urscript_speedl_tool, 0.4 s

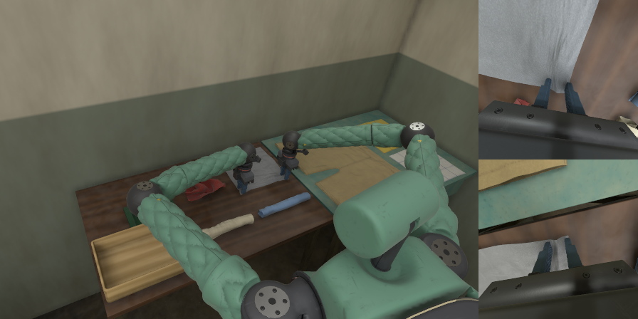R 301 1059 1248, -1 100 0, 49 1 -87, 26. L 90 1059 1136, -1 100 0, 48 0 -88, 27. Camera 1073, 5 62 79, 100 -7 0

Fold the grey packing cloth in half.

speedl(in_tool([0.000, 0.013, 0.000, 0.00, 0.00, 0.00]), a=5) # right
rq_move(220) # right
speedl(in_tool([0.001, 0.011, 0.000, 0.00, 0.00, 0.00]), a=5) # left
rq_move(221) # left
